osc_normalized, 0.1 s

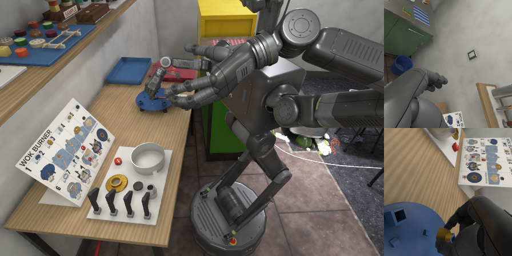R 270 -561 105, 26 -27 -93, 72 69 0, 7, tips 19 32 124, 15 64 125, 7 45 63, -10 43 56, -22 42 51. L 378 216 684, 68 -72 -16, -63 -68 37, 96, tips 15 12 123, 21 -106 124, 4 -106 125, -13 -107 122, -28 -104 102. Base. Camera 527 593 901, -30 -67 -68, -91 42 -1

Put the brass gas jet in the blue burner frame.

[-0.031, -0.049, 0.008, -0.066, -0.073, 0.046, 1.00, 0.000, 0.000, 0.000, 0.000, 0.000, 0.000, 0.000, 0.000, 0.000, 0.000, 0.000, 0.000, 0.000, 0.000, 0.000, 0.000, 0.000, 0.000, 0.000, 0.000, 0.000, -1.00, 0.000, 0.000, 0.000, 0.000, 0.000, 0.000, 0.000, 0.000, 0.000, 0.000, 0.000, 0.000, 0.000, 0.000, 0.000, 0.000, 0.000, 0.000]
